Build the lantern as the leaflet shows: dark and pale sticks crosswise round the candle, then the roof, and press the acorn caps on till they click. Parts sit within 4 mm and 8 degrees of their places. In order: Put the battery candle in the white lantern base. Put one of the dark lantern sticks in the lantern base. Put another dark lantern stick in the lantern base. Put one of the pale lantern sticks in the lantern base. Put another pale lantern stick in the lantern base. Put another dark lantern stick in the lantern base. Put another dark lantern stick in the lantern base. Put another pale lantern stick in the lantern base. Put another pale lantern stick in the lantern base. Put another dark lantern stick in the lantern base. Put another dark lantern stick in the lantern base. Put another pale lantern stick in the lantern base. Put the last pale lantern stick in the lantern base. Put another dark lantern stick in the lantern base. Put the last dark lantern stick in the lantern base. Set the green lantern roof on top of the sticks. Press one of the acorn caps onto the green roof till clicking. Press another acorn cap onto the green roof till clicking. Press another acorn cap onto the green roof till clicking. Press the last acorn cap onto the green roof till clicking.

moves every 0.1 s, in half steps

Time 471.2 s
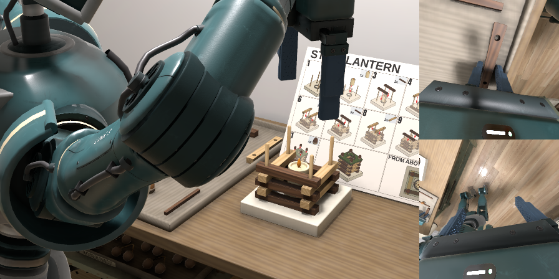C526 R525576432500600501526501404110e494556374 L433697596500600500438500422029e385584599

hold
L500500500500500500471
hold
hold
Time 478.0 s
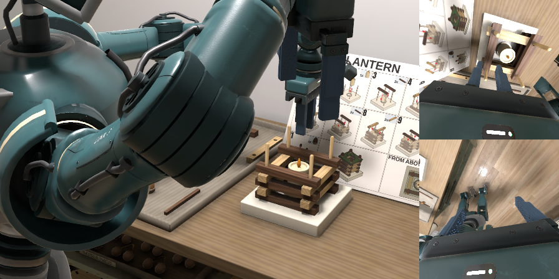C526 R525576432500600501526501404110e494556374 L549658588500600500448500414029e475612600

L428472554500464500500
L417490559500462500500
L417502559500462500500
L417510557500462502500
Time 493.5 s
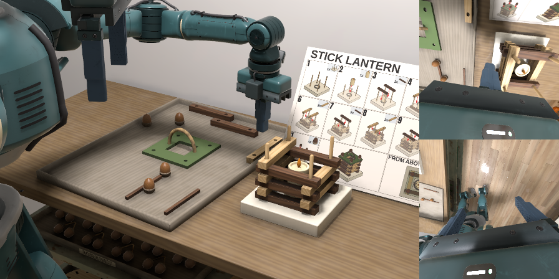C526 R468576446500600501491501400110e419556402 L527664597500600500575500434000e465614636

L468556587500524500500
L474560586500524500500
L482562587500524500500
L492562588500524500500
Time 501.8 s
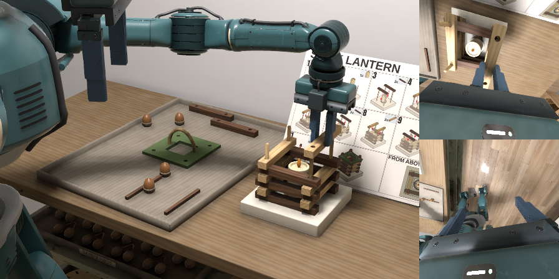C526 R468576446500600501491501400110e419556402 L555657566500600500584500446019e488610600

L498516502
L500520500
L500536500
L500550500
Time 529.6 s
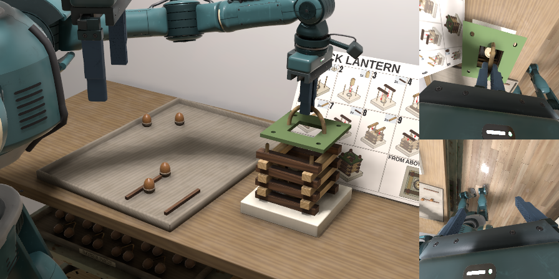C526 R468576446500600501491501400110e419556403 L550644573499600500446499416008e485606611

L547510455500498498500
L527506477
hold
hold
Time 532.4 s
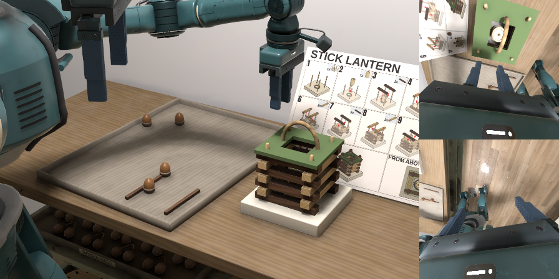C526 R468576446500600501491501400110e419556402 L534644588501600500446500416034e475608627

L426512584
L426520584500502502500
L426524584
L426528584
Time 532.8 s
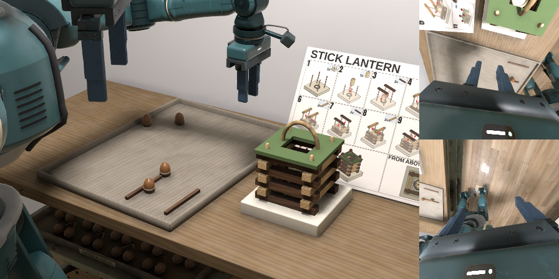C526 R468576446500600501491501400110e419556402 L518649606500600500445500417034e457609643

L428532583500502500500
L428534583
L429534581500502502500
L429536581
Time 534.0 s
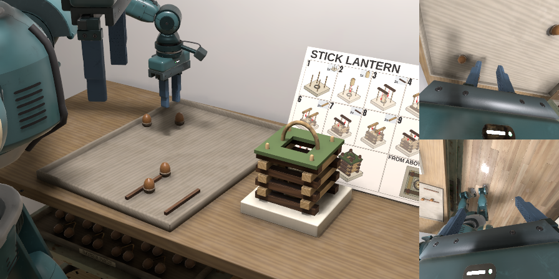C526 R468576446500600501491501400110e419556403 L475673656500600499443500418034e405589655

L431544577
L433544577
L438542570500500500500
L452534555
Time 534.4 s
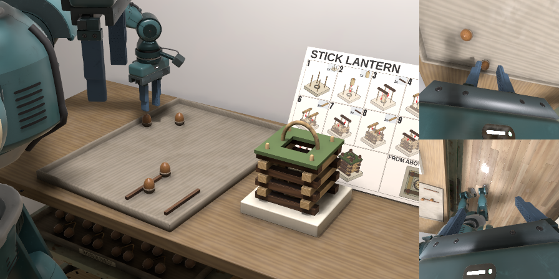C526 R468576446500600501491501400110e419556402 L460684674500600500442500419034e401587654

L470522535
L488508515
hold
hold
hold
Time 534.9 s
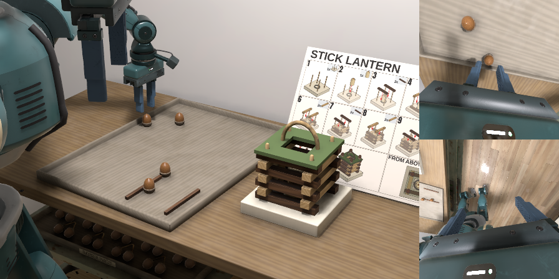C526 R468576446500600501491501400110e419556402 L457686677500600500442500419034e401587654

L502518500500502500500
L502534500
L502542500
L500538500
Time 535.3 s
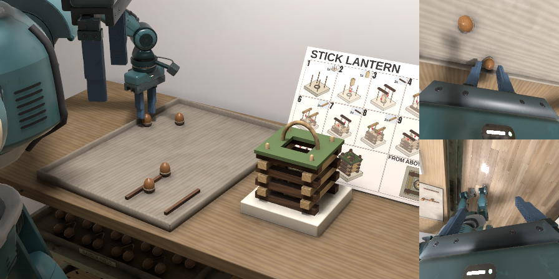C526 R468576446500600501491501400110e419556402 L457692677500600500441500419034e404589655

L500534500
L500528498
L500518500
L500506500
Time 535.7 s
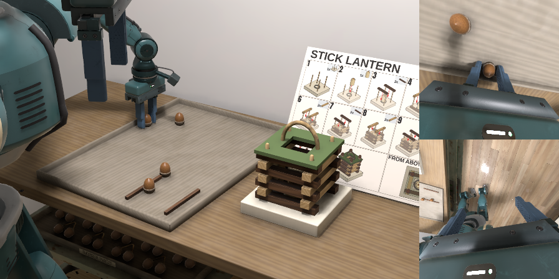C526 R468576446500600501491501400110e419556402 L458698677500600500441500419034e407591656

hold
L500500500500500500466
L500500500
hold
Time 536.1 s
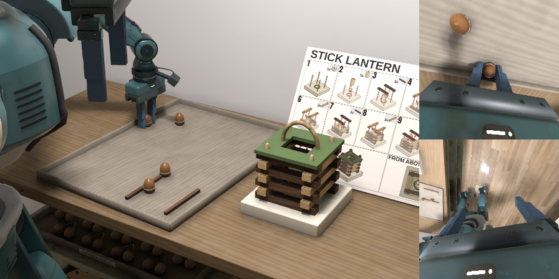C526 R468576446500600501491501400110e419556402 L458698677500600500441500419026e407591656

hold
hold
hold
L504474496500502500500
L513448487500506500500
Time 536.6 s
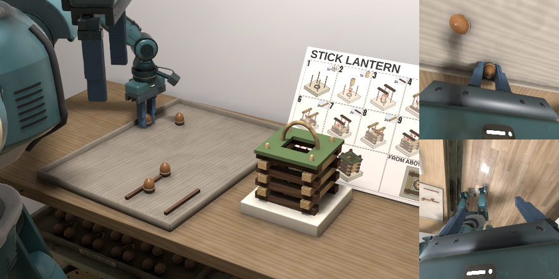C526 R468576446500600501491501400110e419556402 L457697677500600500441500419025e406590655

L536436466500516500500
L557438444500526500500
L570442433500532500500e504512502
L572446434500532500500e518516504
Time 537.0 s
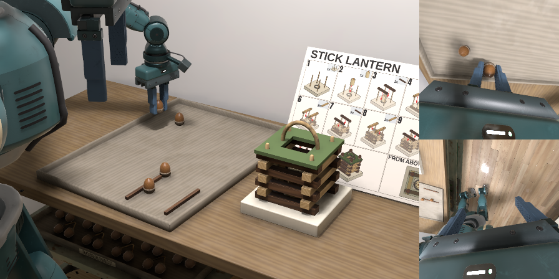C526 R468576446500600501491501400110e419556403 L468682666500600500428500431025e404589655

L572450432498532500500e530516505
L571454427498532502500e540522506
L576454428500530500500e548526505
L576458428500530500500e556532504
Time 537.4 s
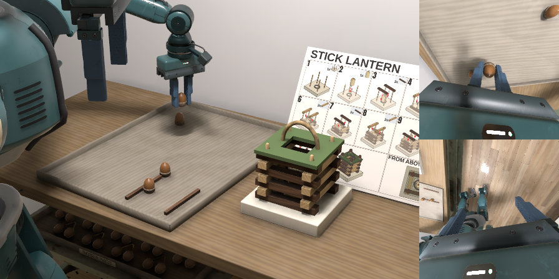C526 R468576446500600501491501400110e419556402 L482673653500600500415500447025e412594656

L574462428500532500500
L577462426500532500500
L577464426500532500500
L577466424498532500500
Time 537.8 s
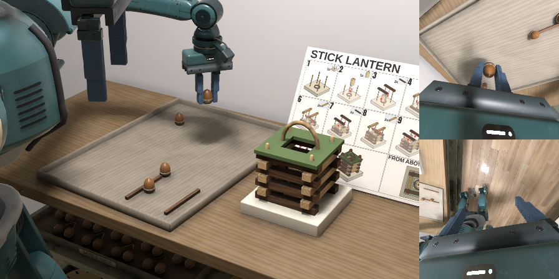C526 R468576446500600501491501400110e419556402 L500663636500600500404500471025e428601655

L577468422498532500500
L577470424500530500500
L579472424500530500500
L579476424500532500500
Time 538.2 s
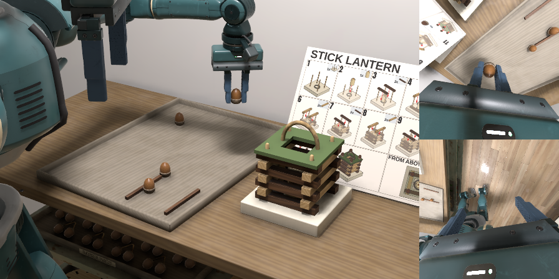C526 R468576446500600501491501400110e419556402 L516656619499600500400499494025e448608648

L579480422500532498500
L581482423500532498500e587500439
L579484422500532500500
L579488422500530500500
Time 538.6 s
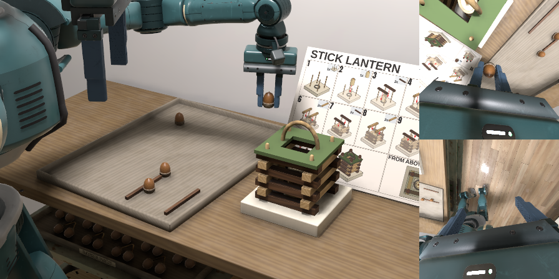C526 R468576446500600501491501400110e419556402 L534652602499600500402499519025e467609635

L579496420500530498500
L581502421500532498500
L579510422498532498500
L577518426500530498500
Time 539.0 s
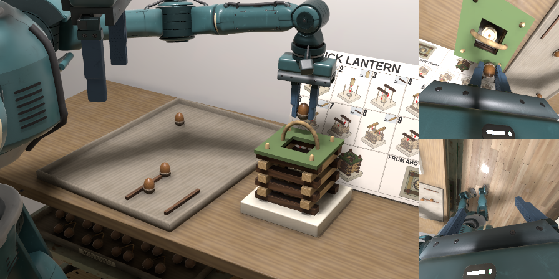C526 R468576446500600501491501400110e419556402 L551652585499600500409499541025e483608615

L563522441500524498500
L545520457500518498500
L522512480500510498500
L509506495
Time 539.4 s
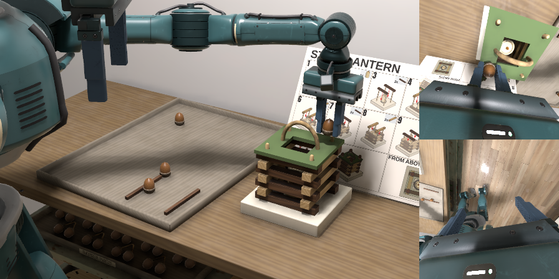C526 R468576446500600501491501400110e419556402 L561656575500600500416500554025e489607598

hold
hold
L507502509
L512504517
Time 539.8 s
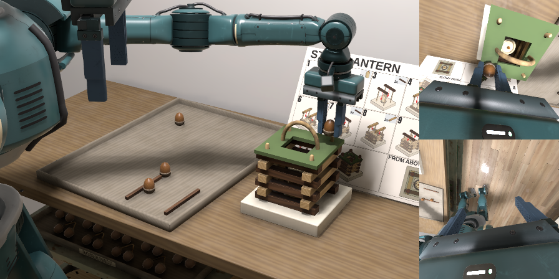C526 R468576446500600501491501400110e419556402 L561656576500600500415500553025e490607597

L512506515
L509506511
L503508506
L502510502
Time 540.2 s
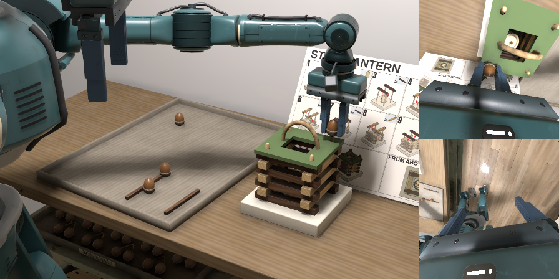C526 R468576446500600501491501400110e419556402 L563657578500600500416500553025e490607595

L500512502
L500512500
L500508500
hold
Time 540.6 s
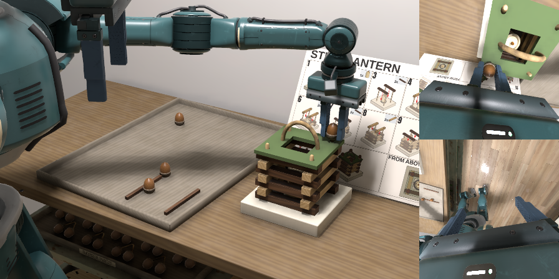C526 R468576446500600501491501400110e419556402 L563659578500600500415500553025e490608595

hold
hold
L500506502
L500512502
L500516502
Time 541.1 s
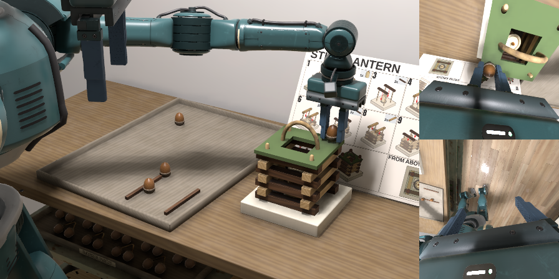C526 R468576446500600501491501400110e419556402 L563660578500600500416500553025e490608595

L500516502
L500518502
hold
hold
L500506502
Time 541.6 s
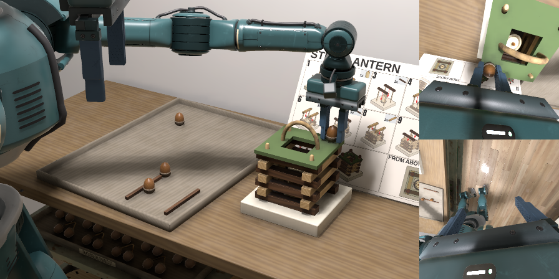C526 R468576446500600501491501400110e419556402 L563661578501600500415501553025e490608595

L500498502
L500496502
hold
hold
L500496502500500502514
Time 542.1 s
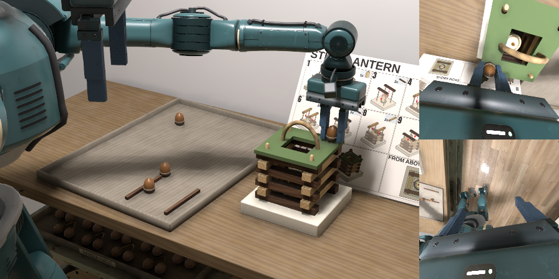C526 R468576446500600501491501400110e419556402 L563661578500600500415501553025e490608596

L500496502500500502511
hold
hold
L500484500
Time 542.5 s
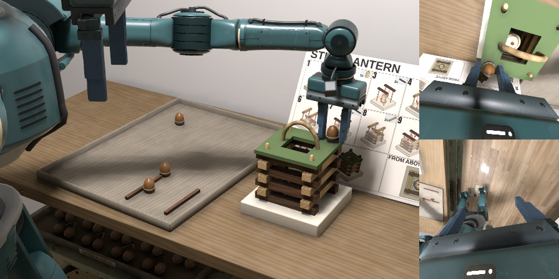C526 R468576446500600501491501400110e419556403 L563660579500600500415500553036e490608595

L500458500
L488446517
L463452546500502500500e477490584
L442470572500502500500e457498618
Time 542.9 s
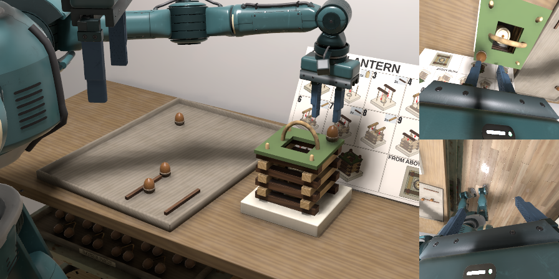C526 R468576446500600501491501400110e419556402 L558650585500600500416500554036e488605603

L431492581e445512617
L428512583e436522606
L428522583500502502500e431518595
L428526585
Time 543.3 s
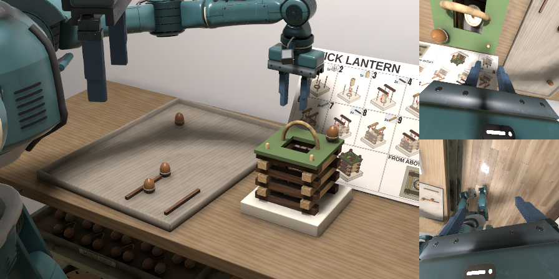C526 R468576446500600501491501400110e419556402 L545651601500600500416500555036e475608627

L430530583
L430534583500502500500
L431536581
L431536581
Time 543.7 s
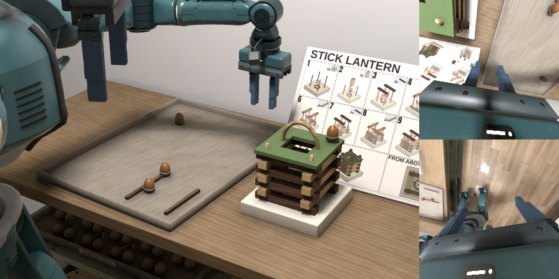C526 R468576446500600501491501400110e419556402 L528659621501600500417500555036e459610642

L431538581500502502500
L433538579
L433540581
L433540579
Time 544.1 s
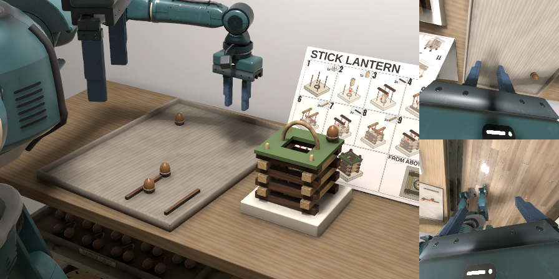C526 R468576446500600501491501400110e419556402 L514668638500600500417500556036e442608651

L431540581500502500500
L433538579
L433538579
L431538581500502502500
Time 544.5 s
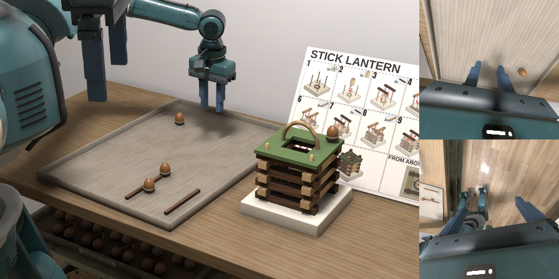C526 R468576446500600501491501400110e419556402 L499677655500600500418500557036e428602655

L433536579
L433536581
L433534581
L438528572500502500500
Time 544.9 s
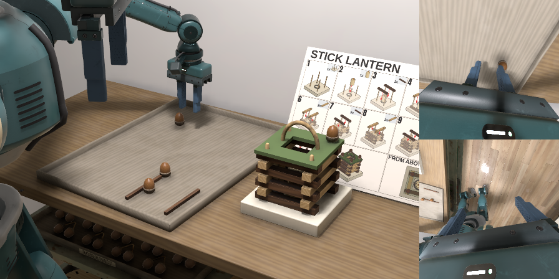C526 R468576446500600501491501400110e419556402 L485684672500600500418500558036e420597656

L451520557
L470512537
L486504515500500500500
hold
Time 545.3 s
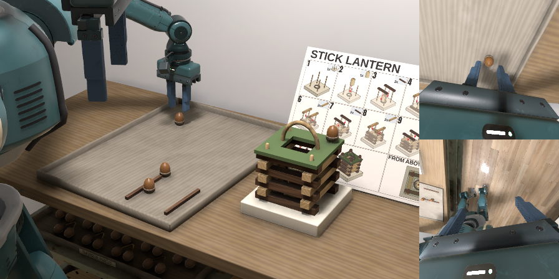C526 R468576446500600501491501400110e419556402 L479686679500600500419500558036e417595656

L500500500
hold
L500508500
L500522500
L502534502
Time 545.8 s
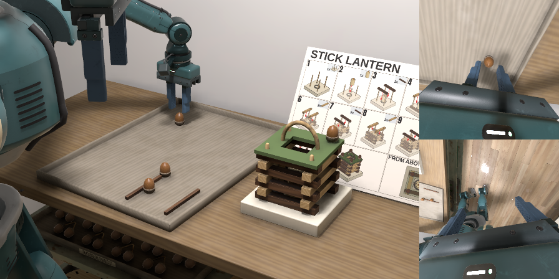C526 R468576446500600501491501400110e419556402 L479688679500600500419500558036e418596656

L502538502
L500536500
L500532498
L498522500
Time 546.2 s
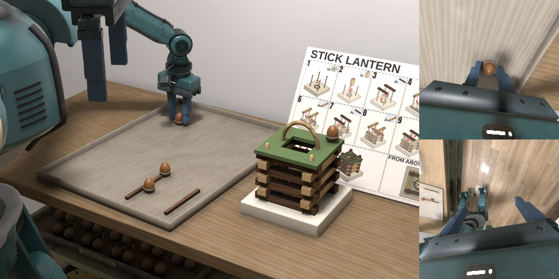C526 R468576446500600501491501400110e419556402 L479695679500600500419500558036e421599656

hold
hold
L500500500500500500464
hold
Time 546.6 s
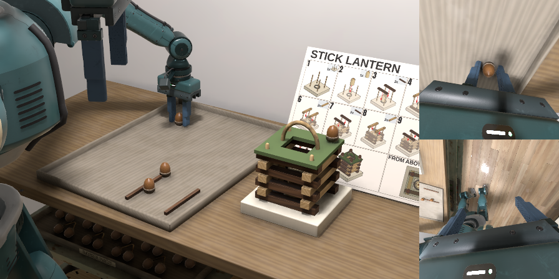C526 R468576446500600501491501400110e419556402 L479697679500600500419500558035e422600656

hold
hold
hold
hold
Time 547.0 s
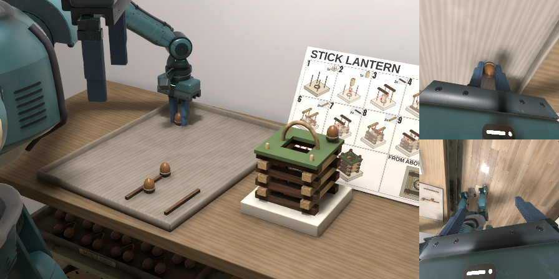C526 R468576446500600501491501400110e419556402 L479697679500600500419500558025e422600656

L505474494
L512448483500502500500
L529436461500508500500
L543436438500512500500
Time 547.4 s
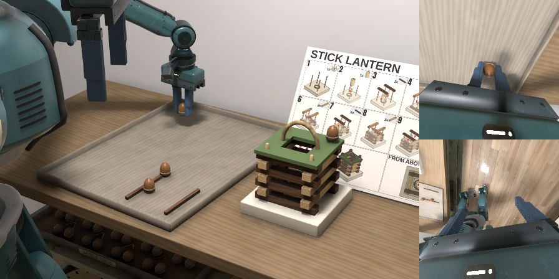C526 R468576446500600501491501400110e419556402 L483687673500600500421500562025e419597656

L551438425500512500500
L553442421500512500500
L555446420498512500500
L556448416498512500500
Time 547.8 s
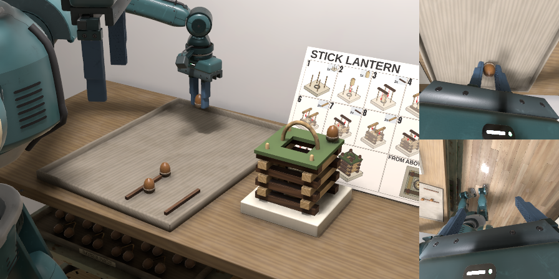C526 R468576446500600501491501400110e419556402 L495674656500600500427500568025e422598656

L555452418500512500500
L558452416500514500500
L556456416500514500500
L556458416500512500500e566522485
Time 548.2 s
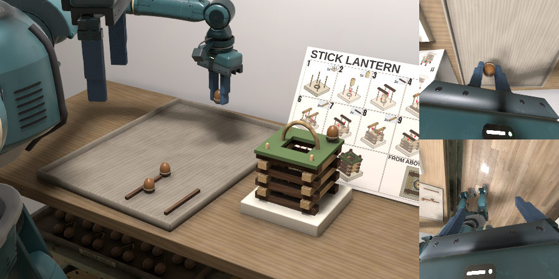C526 R468576446500600501491501400110e419556402 L507664638500600500434500575025e432604654

L558462416500512500500e573518478
L560462414500512500500e576518472
L560470410498512500500e580520465
L560472410498514500500e581516459
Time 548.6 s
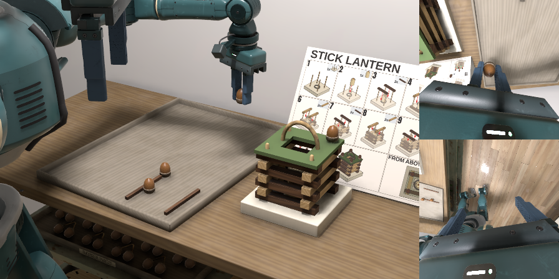C526 R468576446500600501491501400110e419556402 L519656619500600500441500581025e448608649

L560478410500514500500e584510451
L560484410500512500500
L561494406500512500500
L558502412500512500500
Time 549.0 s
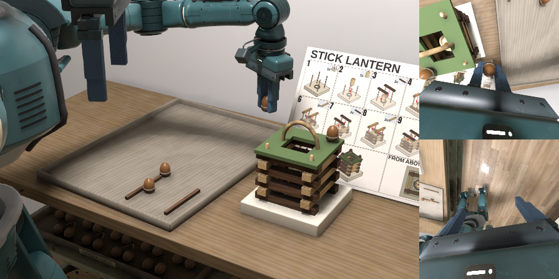C526 R468576446500600501491501400110e419556403 L532653599499600500449500586025e465610637

L548510427500510498500
L536514448500508498500
L519512474
hold
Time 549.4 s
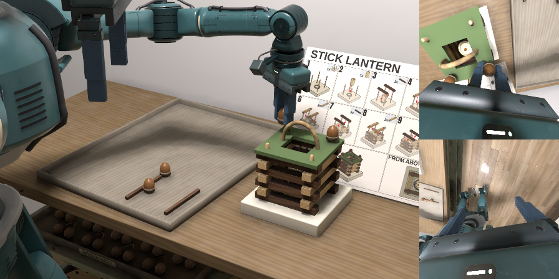C526 R468576446500600501491501400110e419556403 L539656590500600500453500589025e474612627

L500500500
hold
L502500500
L509502505
L517504508
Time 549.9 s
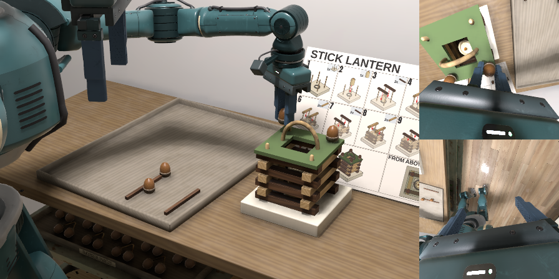C526 R468576446500600501491501400110e419556402 L539656591500600500453500589025e474612627

L517506508
L511508505
L506508503
L502510500
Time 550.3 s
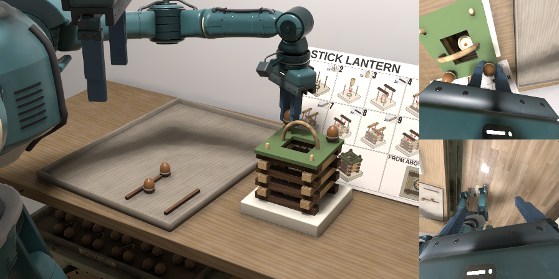C526 R468576446500600501491501400110e419556402 L542657592500600500453500588025e475612625

L500512500
L500512500
L500508500
hold
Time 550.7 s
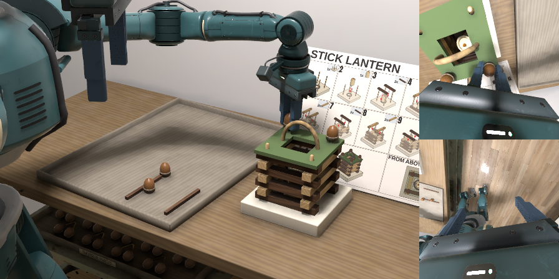C526 R468576446500600501491501400110e419556402 L542659592500600500453500588025e475613625

L500500500
hold
L500500500
L500506500
L500512500
L500514500
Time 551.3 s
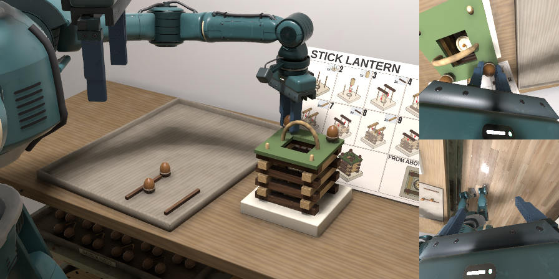C526 R468576446500600501491501400110e419556403 L542660592500600500453500588025e475613625

L500516500
L500518500
hold
hold
L500506500
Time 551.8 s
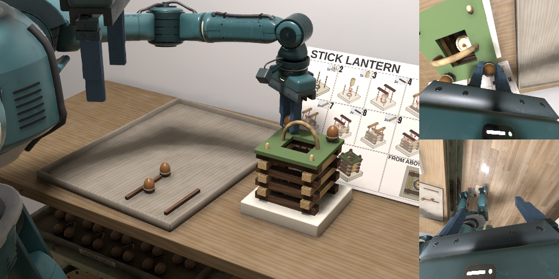C526 R468576446500600501491501400110e419556402 L542660592501600500453500588025e475613625

L500498500
L500496500
hold
hold
L500496500500500500515
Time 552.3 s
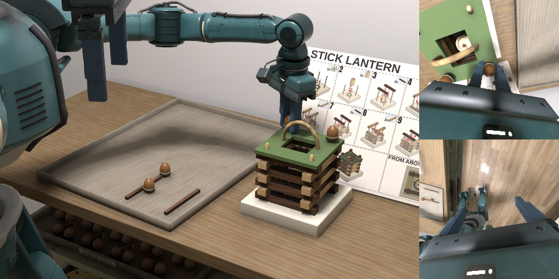C526 R468576446500600501491501400110e419556403 L542660592500600500454500589025e475613625

L500496500500500500511
hold
hold
L500488500
